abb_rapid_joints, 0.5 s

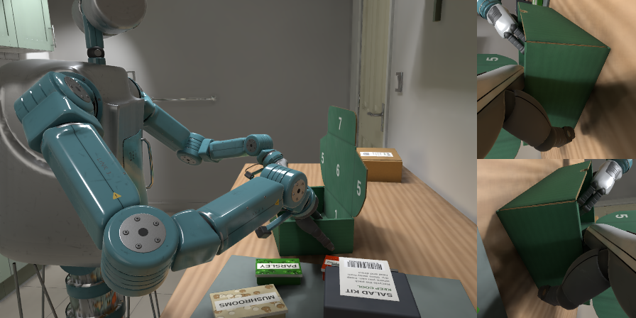R joints 44 42 -45 102 61 -47 -57, 563 -155 884, 60 -1 -80, 9 99 5, 29, tips 15 24 124, 21 69 125, 5 69 125. L joints 47 32 -48 97 56 -47 -60, 574 87 881, 64 -5 -77, 0 100 -6, 30, tips 15 -24 124, 22 -69 125, 5 -69 125. Torso joints 295. Base. Camera 336 -879 1230, 6 98 -21, 100 -7 -4
T_ROB_R: MoveAbsJ [44.4,41.9,-45.4,102.0,61.2,-47.0,-57.3], vmax, fine, tool0;
T_ROB_R: g_MoveTo 29.5;
T_ROB_R: Set_thumb [14.9,24.3,124.1];
T_ROB_R: Set_index [21.1,69.0,124.8];
T_ROB_R: Set_middle [4.7,68.6,125.4];
T_ROB_L: MoveAbsJ [46.7,31.9,-48.2,97.4,56.5,-46.9,-60.0], vmax, fine, tool0;
T_ROB_L: g_MoveTo 29.6;
T_ROB_L: Set_thumb [14.9,-24.4,123.7];
T_ROB_L: Set_index [21.5,-69.4,125.2];
T_ROB_L: Set_middle [4.6,-68.5,125.1];
Set_torso [295.4];
Set_base [0.0,0.0,0.0];

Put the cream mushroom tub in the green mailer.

T_ROB_R: MoveAbsJ [44.3,41.9,-45.4,102.4,60.9,-47.1,-56.9], vmax, fine, tool0;
T_ROB_R: g_MoveTo 30.1;
T_ROB_R: Set_thumb [15.0,24.0,124.3];
T_ROB_R: Set_index [21.1,69.3,124.8];
T_ROB_R: Set_middle [4.6,68.7,125.4];
T_ROB_L: MoveAbsJ [46.6,32.2,-48.1,97.6,56.6,-46.8,-60.1], vmax, fine, tool0;
T_ROB_L: g_MoveTo 29.8;
T_ROB_L: Set_thumb [14.9,-24.6,124.6];
T_ROB_L: Set_index [21.2,-68.8,125.3];
T_ROB_L: Set_middle [4.6,-68.8,125.2];
Set_base [0.0,0.1,0.0];
